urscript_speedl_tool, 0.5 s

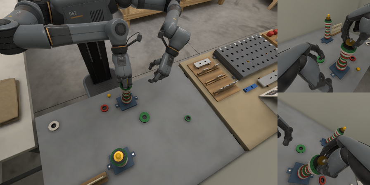R -25 531 363, 1 100 0, 18 0 -98, 28, tips 16 24 124, 25 68 124, 6 69 125, -14 43 57. L 94 563 427, -57 82 4, -5 -9 99, 39, tips 17 -8 116, 27 -84 117, 6 -43 75, -13 -40 66. Camera 1555, 5 87 49, 100 -6 0

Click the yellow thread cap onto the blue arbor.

speedl(in_tool([-0.002, -0.002, 0.000, 0.00, -0.01, -1.19]), a=5) # right
rq_move(155) # right
set_thumb([0.000, -0.010, 0.000]) # right
set_index([0.000, 0.009, 0.000]) # right
set_middle([0.000, 0.010, 0.001]) # right
set_ring([0.000, 0.000, 0.000]) # right
speedl(in_tool([0.000, 0.000, 0.000, 0.00, 0.00, 0.00]), a=5) # left
rq_move(153) # left
set_thumb([0.000, 0.000, 0.000]) # left
set_index([0.000, 0.000, 0.000]) # left
set_middle([0.000, 0.000, 0.000]) # left
set_ring([0.000, 0.000, 0.000]) # left
